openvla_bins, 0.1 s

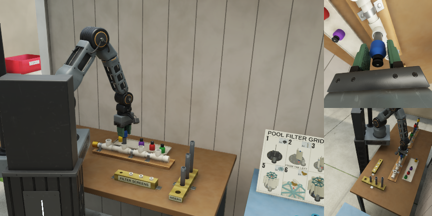R -195 127 1631, -3 95 32, -60 24 -76, 38. Base. Camera 774, 3 -95 -31

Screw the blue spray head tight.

128 128 128 128 128 128 73 128 128 128
